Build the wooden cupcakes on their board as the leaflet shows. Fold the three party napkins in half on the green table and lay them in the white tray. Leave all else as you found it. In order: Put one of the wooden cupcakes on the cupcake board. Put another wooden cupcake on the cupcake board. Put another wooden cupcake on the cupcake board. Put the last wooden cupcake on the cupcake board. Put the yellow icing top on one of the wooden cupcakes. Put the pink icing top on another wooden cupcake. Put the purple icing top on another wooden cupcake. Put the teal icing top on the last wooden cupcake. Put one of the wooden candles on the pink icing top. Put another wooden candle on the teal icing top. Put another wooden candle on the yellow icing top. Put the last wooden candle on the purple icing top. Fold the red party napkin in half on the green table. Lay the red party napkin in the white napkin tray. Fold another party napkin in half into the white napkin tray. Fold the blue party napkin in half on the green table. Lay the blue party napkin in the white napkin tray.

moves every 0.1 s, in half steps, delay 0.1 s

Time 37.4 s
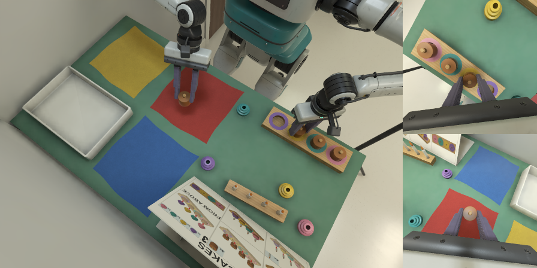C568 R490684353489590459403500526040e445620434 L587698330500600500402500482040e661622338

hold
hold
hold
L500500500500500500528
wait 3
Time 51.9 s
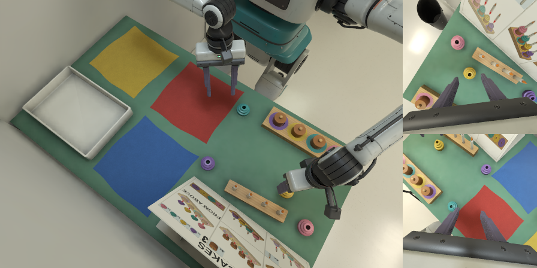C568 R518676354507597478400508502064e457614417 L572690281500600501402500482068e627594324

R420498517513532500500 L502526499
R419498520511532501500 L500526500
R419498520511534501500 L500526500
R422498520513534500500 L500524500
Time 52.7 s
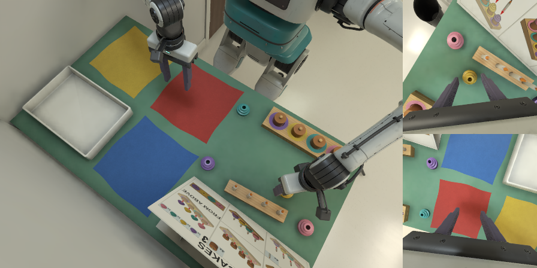C568 R484675363501600494413503549064e447614432 L572701281500600501402500482068e625598322

R451500513507520499500 L500514500
R460500511506516501500 L500512500
R471500508504512502500 L500510500
R482500506503508500500 L500506500
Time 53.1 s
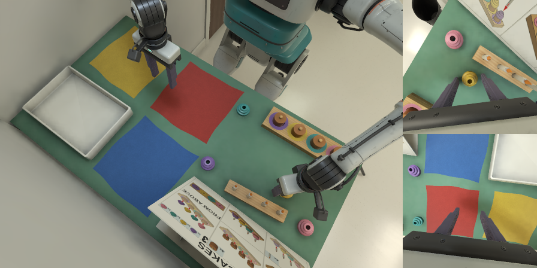C568 R474675365500600499421501561064e445613435 L572704281500600501402500482068e624600321

R490500503503506500500 L500504500
R494500502
hold
hold
hold
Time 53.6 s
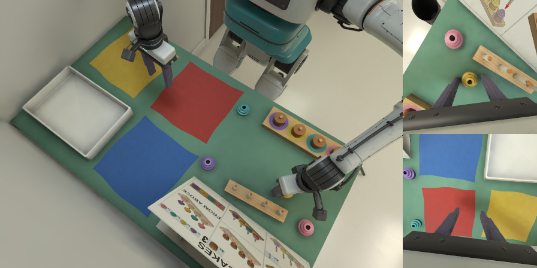C568 R472675366500600500423499564064e445613436 L572705281500600500402500482068e624600321

L500500500499500498492
hold
hold
hold
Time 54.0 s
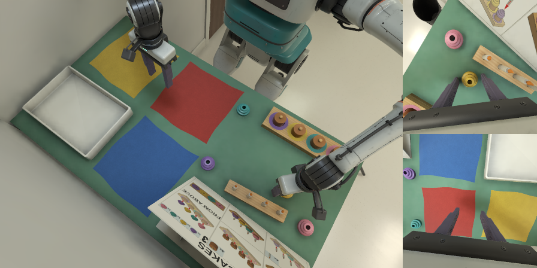C568 R472675366500600500423499564064e445613436 L572705281500600500402500482068e623600321

hold
L500500500500500500492
hold
L500500500500500500492
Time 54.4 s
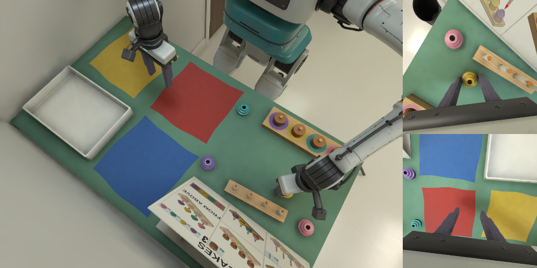C568 R472675366500600500423499564064e445613436 L572705281500600500402500482052e623600321

hold
L500500500500500500492
hold
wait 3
L500494500
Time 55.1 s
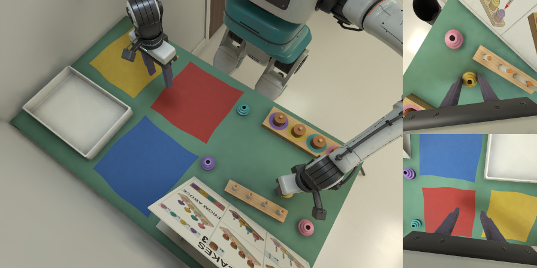C568 R472675366500600500423499564064e445613436 L572705281500600500402500482047e623600321

L500484500
L501470502
L502460503
L503444508
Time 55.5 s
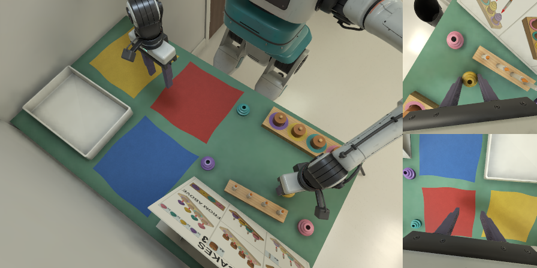C568 R472675366500600500423499564064e445613436 L572702281500600500402500482047e625598322

L505434516
L511436537
L516446556
L523464571
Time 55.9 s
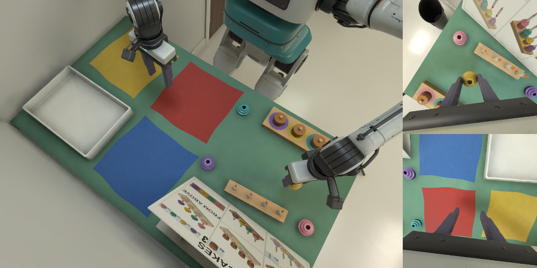C568 R472675366500600500423500564064e445613436 L574687287500600499402500482047e631593326

L526480582503502500500
L526492586
L526496586
L526500586
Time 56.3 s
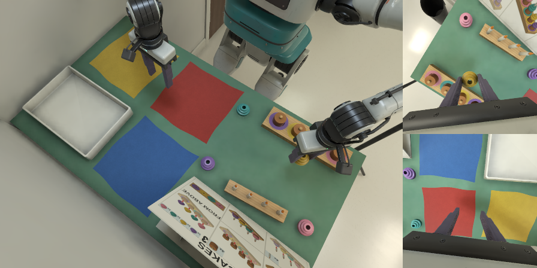C568 R472675366500600500423500564064e445613436 L580683305499600500402499483047e644592333

L525504584
L523508578
L521512570
L519516556
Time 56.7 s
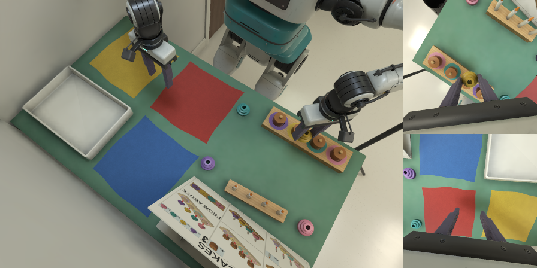C568 R472675366500600500423500564064e445613436 L585684323499600500402499483047e656598339

L512520541
L507520522
L505514509500500500500
L501508502
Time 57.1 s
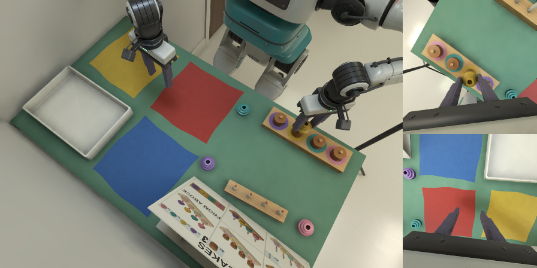C568 R472675366500600500423500564064e445613436 L587688330500600500402500483047e660604340

hold
L500500500
hold
hold
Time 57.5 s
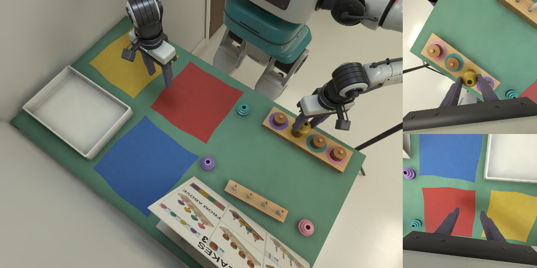C568 R472675366500600500423499564064e445613436 L587689330500600500402500483047e660605340

hold
L498502501
L496504501
L497506500
L500506500
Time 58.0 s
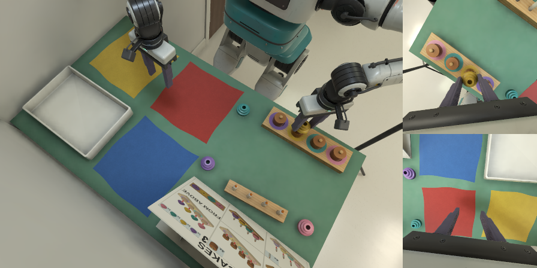C568 R472675366500600500423499564064e445613436 L587689331500600500402500483047e660604340

L500508500500498500500
L500508500
L499508498
L500508500
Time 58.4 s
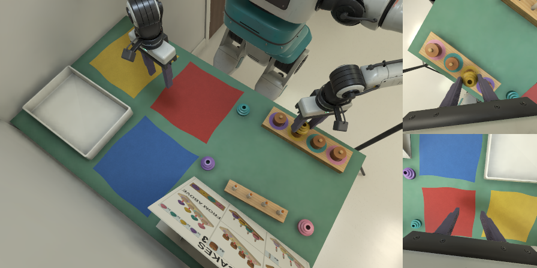C568 R472675366500600500423499564064e445613436 L587691331500600500402500482047e659605340

L500508500
L500508500
L500508500
L500508500
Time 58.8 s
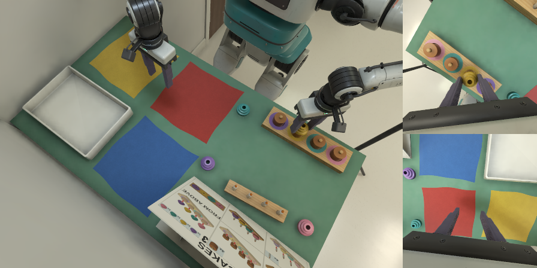C568 R472675366500600500423499564064e445613436 L587693330500600500402500482047e659605339

L500508500
L500506500
L500500500
hold
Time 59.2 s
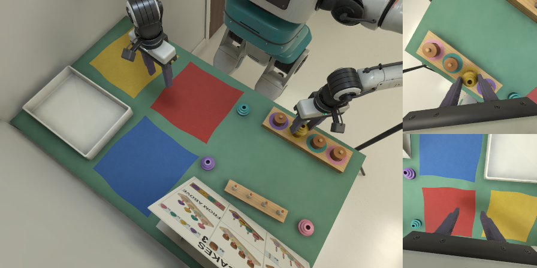C568 R472675366500600500423500564064e445613436 L587694331500600500402500482047e659605339

hold
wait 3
L498500501500500500521
hold
L500500500
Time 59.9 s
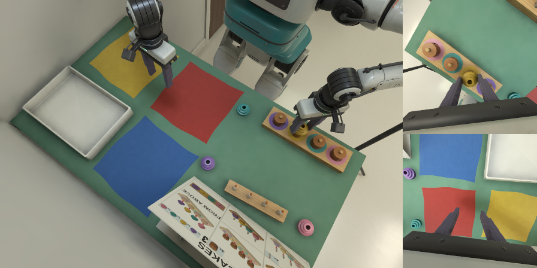C568 R472675366500600500423499564064e445613436 L587693331500600500402500482047e659605339

hold
hold
hold
hold
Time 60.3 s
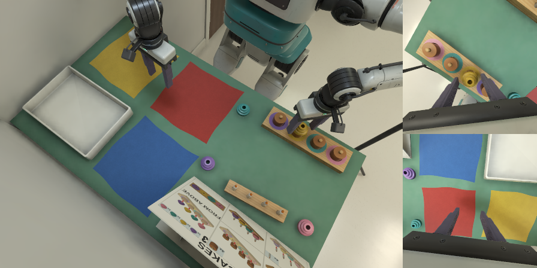C568 R472675366500600500423499564064e445613436 L587693331500600500402500482068e659605339

hold
L500496500
L500488500
L499478498
L501470494
L500464484
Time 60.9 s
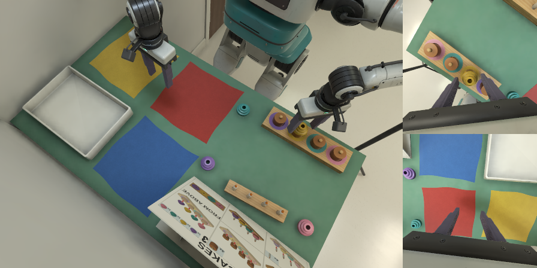C568 R472675366500600500423499564064e445613436 L587692331500600500402500482068e659605339

L499464470
L498474448
L497486428
L496494414
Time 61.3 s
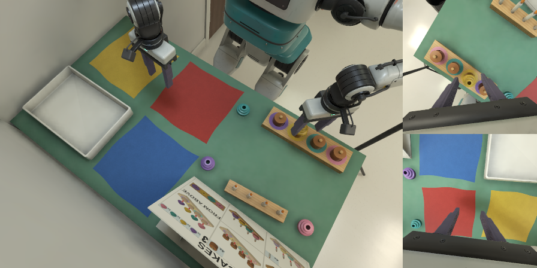C568 R472675366500600500423500564064e445613436 L587684324500600500402500482068e659602340

L494498408
L496498407
L495498405
L496498404
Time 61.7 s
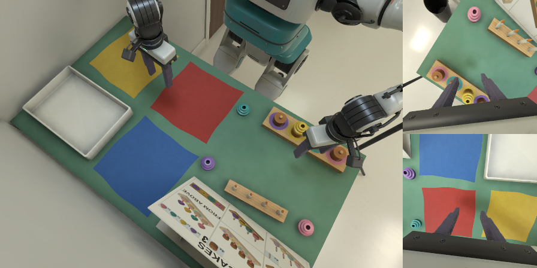C568 R472675366500600500423499564064e445613436 L586683304500600501402500482068e651597336

L496500404
L495500405
L495502405
L496504404
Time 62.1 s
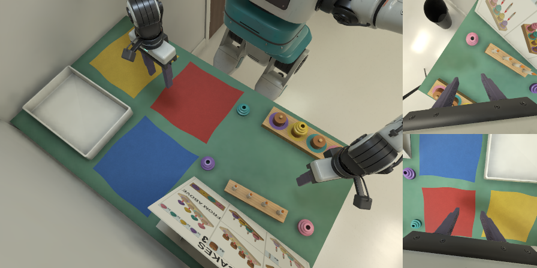C568 R472675366499600500423499564064e445613436 L585683286500600501402500482068e640594329

L497506406497500500500
L496510407
L497520411
L499542437
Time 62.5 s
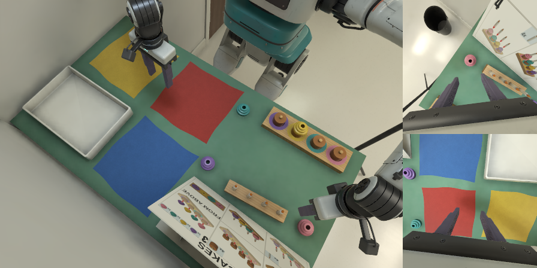C568 R472675366499600500423499564064e445613436 L584684263500600501402500482068e625598322

L501562469
L502566486e480526490
L501560494e468506495
L499548498e456492499
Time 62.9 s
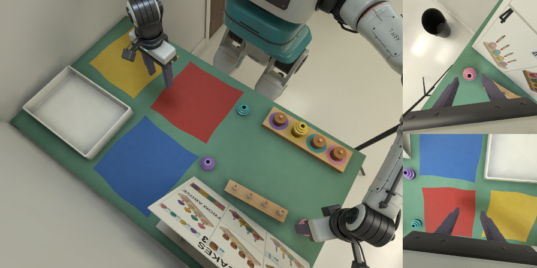C568 R472675366499600500423499564064e445613436 L583696254500600500402500482068e615606318

L500534500e449486499
L501522502500502500500e447484503
L502512499e452490504
L500504497498500501500e472492504
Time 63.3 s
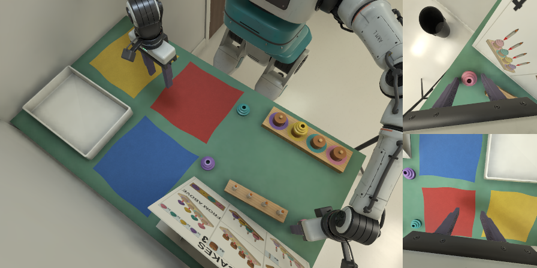C568 R472675366500600500423499564064e445613436 L583704254500600500402500482068e605604318

hold
hold
L500500500
hold
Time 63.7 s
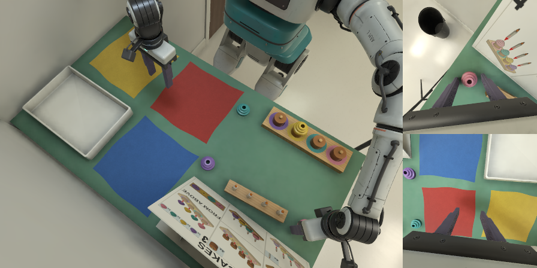C568 R472675366500600500423499564064e445613436 L583705254500600500402500483068e601603318

hold
L500500500500500500492
hold
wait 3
L500500500500500500492
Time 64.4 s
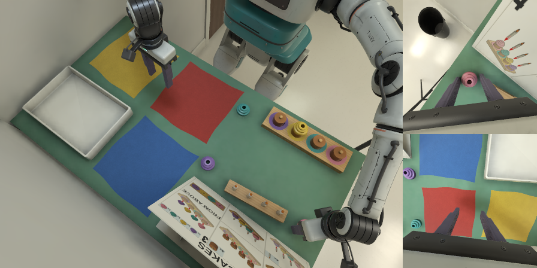C568 R472675366500600500423499564064e445613436 L583705254500600500402500483060e601603318

hold
L500500500500500500492
hold
L500500500500500500492
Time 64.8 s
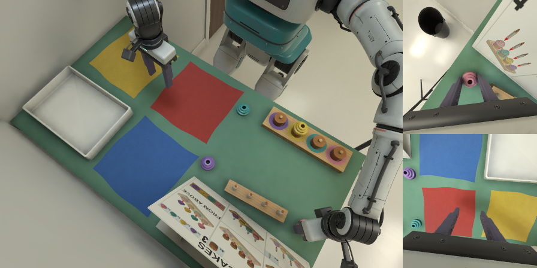C568 R472675366500600500423499564064e445613436 L583705254500600500402500483047e601603318

hold
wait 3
L500496500
L500488500
L501478502e513490500
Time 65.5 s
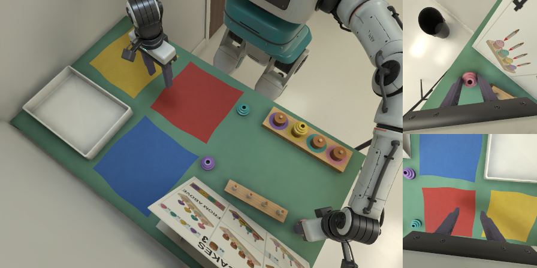C568 R472675366500600500423499564064e445613436 L583704254500600500401500483046e601603318

L502466503e526486500
L502454506e531476507
L507446512502498499500e537470512
L517442528e554460517
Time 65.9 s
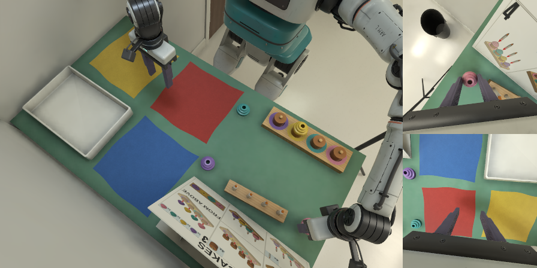C568 R472675366500600500423499564064e445613436 L584696254500600499402500483046e606599319

L526444543e571454526
L534460560e590464531
L541476569e594472536
L542488574
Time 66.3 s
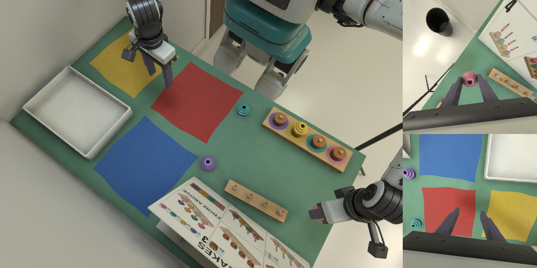C568 R472675366500600500423500564064e445614436 L590686265500600499402500482046e621590325

L543492575
L545496577
L546500576
L546502576e554480549
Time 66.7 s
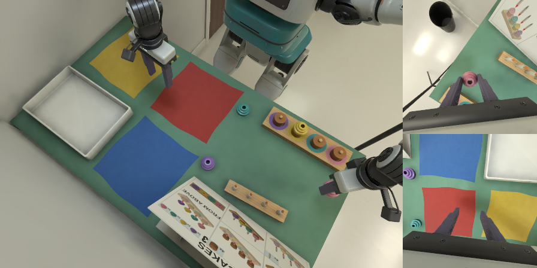C568 R472675366500600500423500564064e445613436 L599684281500600499402500482046e639585334

L546502576e545474554
L546502576
L544504572
L539506563
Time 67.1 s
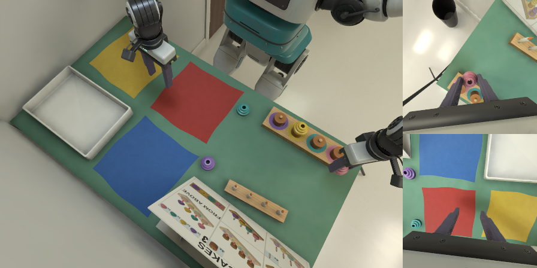C568 R472675366500600500423500564064e445613436 L608684296500600499402500482046e650580346

L532508554
L525512542
L519514531
L511512517e498492507
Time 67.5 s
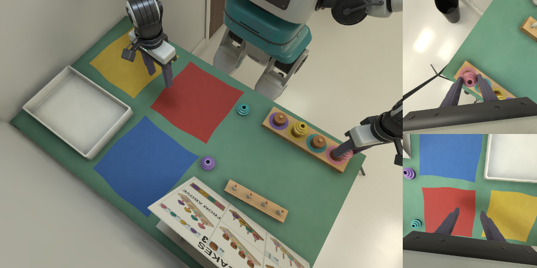C568 R472675366500600500423500564064e445613436 L615686308500600500402500482046e655577355

L506510508
hold
L500502500
hold
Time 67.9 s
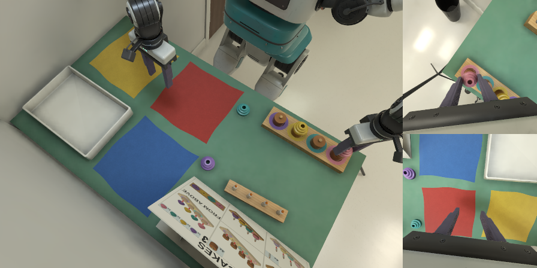C568 R472675366500600500423499564064e445613436 L616688310500600500402500482046e655576356

hold
L500502500
L499504498
L499506498
L499508498
L500508500
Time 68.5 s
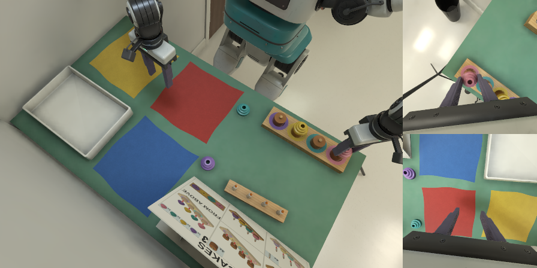C568 R472675366500600500423499564064e445613436 L616689310500600500402500482046e655576355

L500508500
L500508500
L500508500
L500508500498500501500
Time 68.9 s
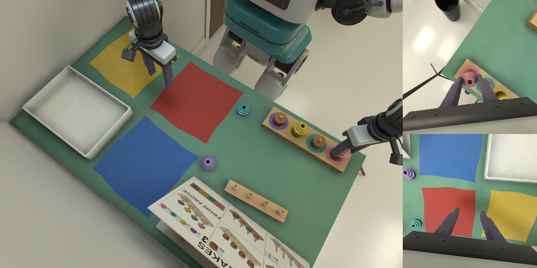C568 R472675366500600500423499564064e445613436 L616691310500600500402500482046e655577354

L500508500
L500506500
L500508500
L500508500
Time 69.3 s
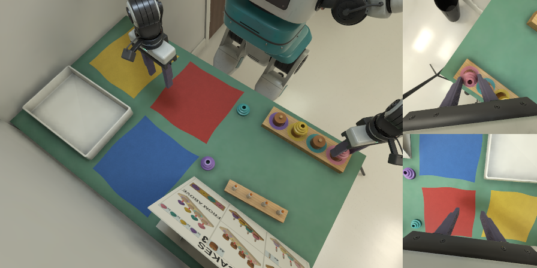C568 R472675366500600500423499564064e445613436 L616693310500600500402500482046e655578354

L500508500
L500500500
hold
hold
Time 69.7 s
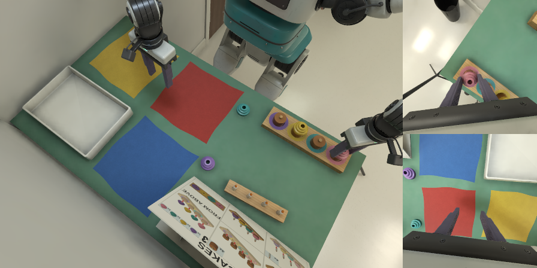C568 R472675366500600500423500564064e445613436 L616693310500600499402500482046e655578353

hold
hold
hold
L500500500500500500518
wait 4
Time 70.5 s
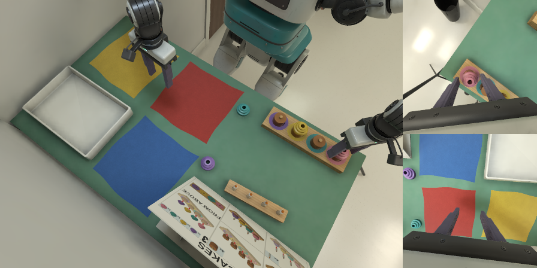C568 R472675366500600500423499564064e445613436 L616693310500600500402500482064e655578354

hold
Le507508499
Le525526503
Le538542506
Le541548506
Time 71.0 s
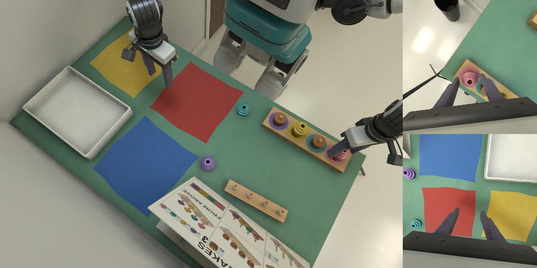C568 R472675366500600500423500564064e445613436 L616693310500600500402500482064e657580354

Le536550504
Le534550504
Le528548503
Le525546503
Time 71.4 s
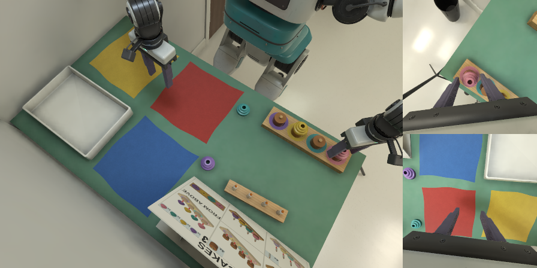C568 R472675366500600500423500564064e445613436 L616693310500600500402500482064e666591355

Le522546503
Le520544502
L501500502e515540503
Le512538503
